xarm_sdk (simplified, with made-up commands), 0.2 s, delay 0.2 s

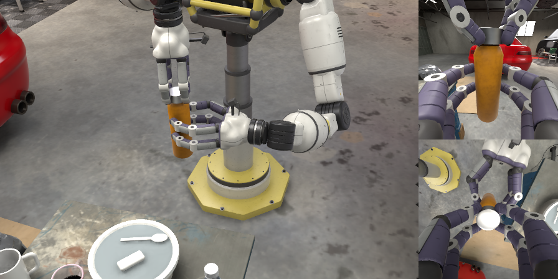R 722 206 313, -1 1 -100, 82 57 0, 33, tips 30 -29 234, 29 30 234, -29 28 234, -29 -29 234. L 720 213 203, 28 -96 -1, -96 -28 -1, 63, tips 29 44 234, 29 -44 234, -29 -44 234, -29 44 234. Camera 1664 1003 1010, -66 -47 -59, -56 83 -5
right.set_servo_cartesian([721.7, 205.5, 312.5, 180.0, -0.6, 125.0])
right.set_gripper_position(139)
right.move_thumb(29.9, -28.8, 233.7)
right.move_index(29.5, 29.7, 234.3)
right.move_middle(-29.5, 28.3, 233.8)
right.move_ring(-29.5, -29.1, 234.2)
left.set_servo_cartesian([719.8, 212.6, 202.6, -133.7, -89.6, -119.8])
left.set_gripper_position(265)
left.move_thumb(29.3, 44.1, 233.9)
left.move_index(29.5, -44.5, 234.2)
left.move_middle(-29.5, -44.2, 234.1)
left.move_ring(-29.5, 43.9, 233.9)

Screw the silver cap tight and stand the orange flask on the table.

right.set_servo_cartesian([721.1, 205.6, 313.0, 180.3, -0.4, 80.4])
right.set_gripper_position(74)
right.move_thumb(29.1, -15.8, 228.7)
right.move_index(29.5, 7.6, 226.2)
right.move_middle(-29.5, 7.3, 225.8)
right.move_ring(-29.5, -6.1, 226.1)
left.set_servo_cartesian([719.4, 212.3, 206.4, -189.6, -89.7, -59.6])
left.set_gripper_position(202)
left.move_thumb(29.5, 17.6, 225.6)
left.move_index(29.5, -6.9, 221.6)
left.move_middle(-29.5, -6.7, 221.6)
left.move_ring(-29.5, 7.3, 221.8)
